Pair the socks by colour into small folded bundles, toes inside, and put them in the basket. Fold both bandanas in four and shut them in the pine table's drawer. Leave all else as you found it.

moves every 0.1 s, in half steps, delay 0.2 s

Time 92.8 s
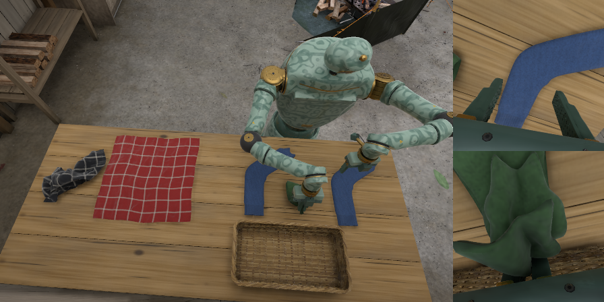C561 R583770327498595468600500494008e528731388 L634747363500600500599500511069e703691386

R499526494486500502500
R499526494486500500500
R499522496488500500500
R501514496488500500512
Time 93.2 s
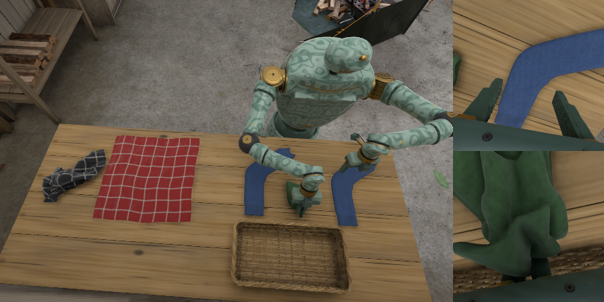C561 R583776325497591458600500494008e527736390 L634747363500600500599500511069e703691386

R500508498
hold
hold
hold
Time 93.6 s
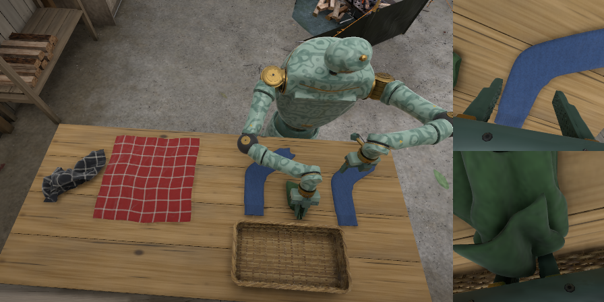C561 R583778324497589454600500494020e526739391 L634748363500600500599500511069e703691386

hold
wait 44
R500498502500500500520
hold
R500500502
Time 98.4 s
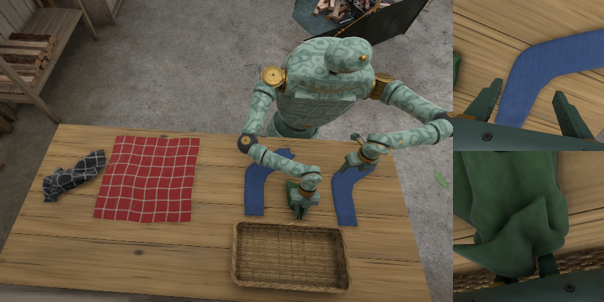C561 R583778324497589454600500494023e526739391 L634747363500600500599500511069e703691386

hold
hold
hold
hold
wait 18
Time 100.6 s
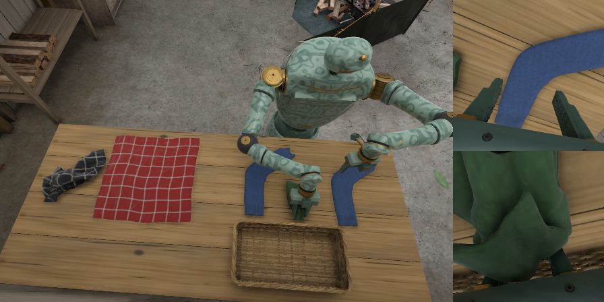C561 R583778324497589454600500494040e526739391 L634747363500600500599500511069e703691386

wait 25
R500498502500500500519
hold
hold
hold
R502498502498500502521
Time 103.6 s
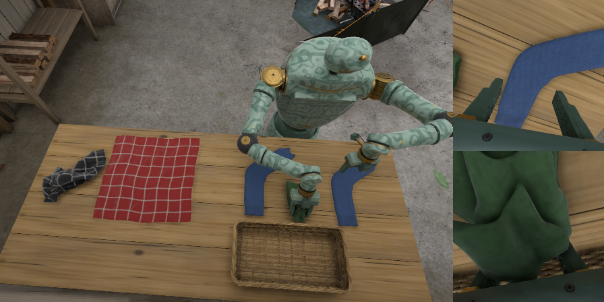C561 R583778324497589454600500494059e526739391 L634747363500600500599500511069e703691386

hold
R500500502500500500519
hold
R499498504
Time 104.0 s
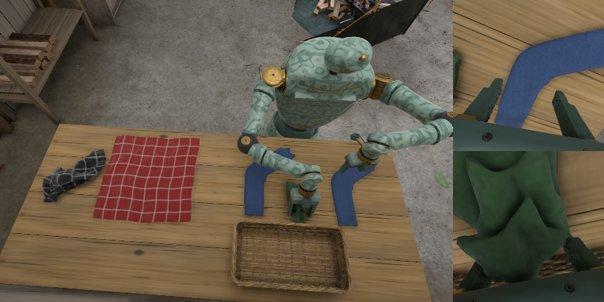C561 R583778324497588453600500494100e526739391 L634747363500600500599500511069e703691386

R499490506506500499500
R498478510512500500500
R500462514514500498500
R497450516514500498500
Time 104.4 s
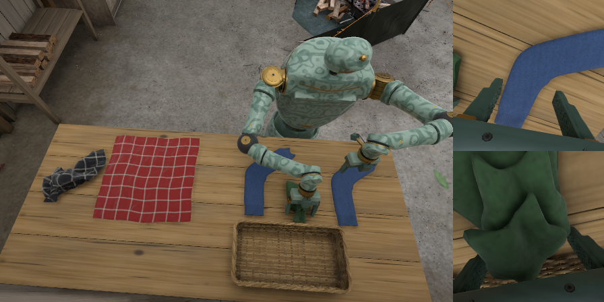C561 R583777324497590456600500494100e526738391 L634748363500600500599500511069e703691386

R493440517516500499500
R493438517516500499500
R491444517516500499500
R487454514516498501494
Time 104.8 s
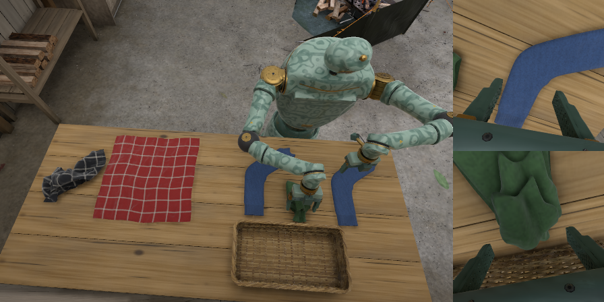C561 R582767327498594466600500494100e526731389 L634747363500600500599500511069e703691386

R481464515516488503500
R475472514514478502493
R463474516514472502500
R452476518514472502494
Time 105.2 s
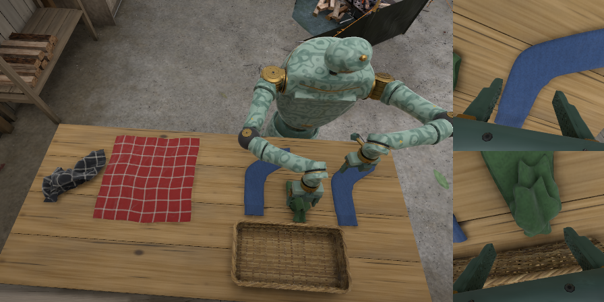C561 R579758330499597477600501500088e526723388 L634748363500600500599500511069e703691386

R441478523515472505500e471494513
R433480525515472505494
R425484526515472505500
R416486526514472502494
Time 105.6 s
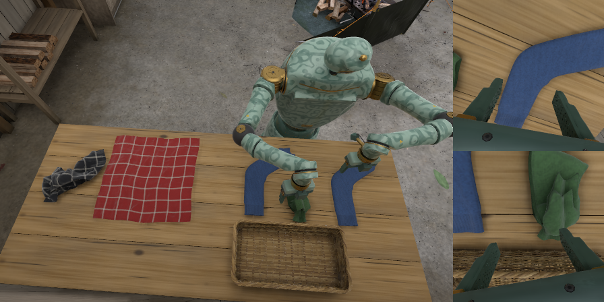C561 R567753334501599488597502523076e518720391 L634747363500600500599500511069e703691386

R410490527514472502500
R412492526513474504500
R444496517510484504500
hold
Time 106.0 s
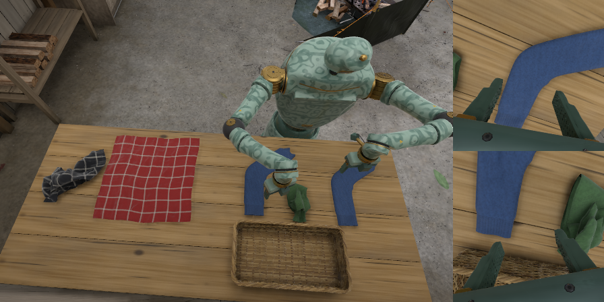C561 R548750340500600498591500542070e508717397 L634747363500600500599500511069e703691386

hold
hold
hold
hold
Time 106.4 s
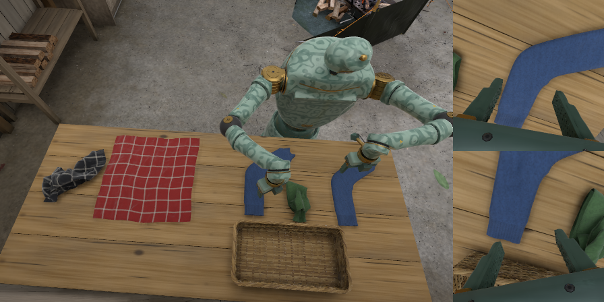C561 R546750340500600500589500545070e507717398 L634748363500600500599500511069e703691386

L465500488500504500505
L431502474500508500509
L416506468500510500500
L420508470500510500503
L426510471498510500500
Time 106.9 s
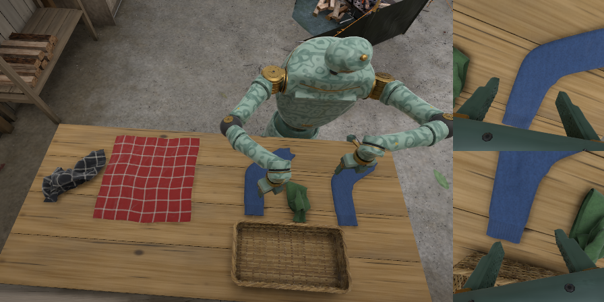C561 R546750340500600500590500545070e507717398 L625748359500600500600500508078e692692382

L428512472498510500505
L434514473498510502500
L437514475500508502504
L443516476500508502500
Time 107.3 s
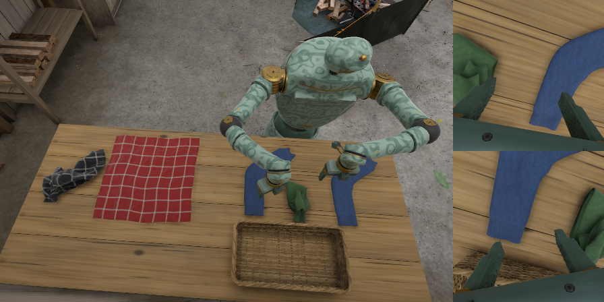C561 R546750340499600500590500545070e507717398 L611750353501600501600499501086e679694379

L447516477498508502500
L449518477498506500500
L451520476
L455526478
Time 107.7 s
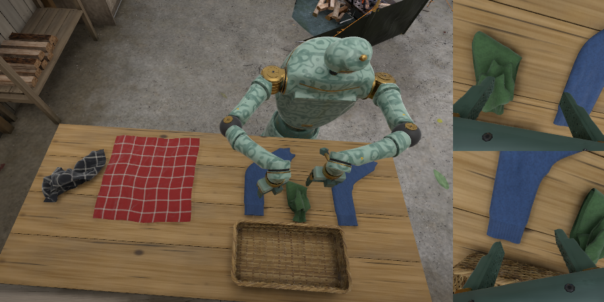C561 R546750340499600500590500545070e507717398 L598754347500600500600500495090e662699378

L459530479
L468530484
L478530488
L491532494
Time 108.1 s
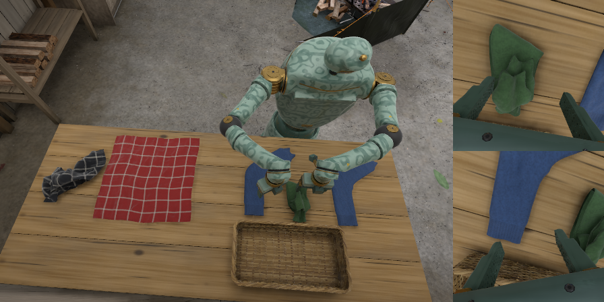C561 R546750340500600500590500545070e507717398 L589759343501600501600499494090e652703379

L498532500
L500534502
L500536502
L502536502
